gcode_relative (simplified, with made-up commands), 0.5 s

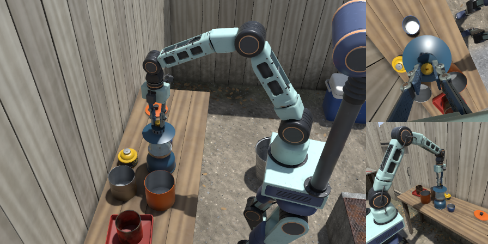R 556 -1 282, 0 -1 -100, -99 11 0, 26. Base. Camera 147 981 1236, 22 -71 -67, -96 -29 -1

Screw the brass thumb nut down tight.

G91 G1 X1.0 Y-0.6 Z-0.2 A-0.1 B0.0 C-31.5 S20.6
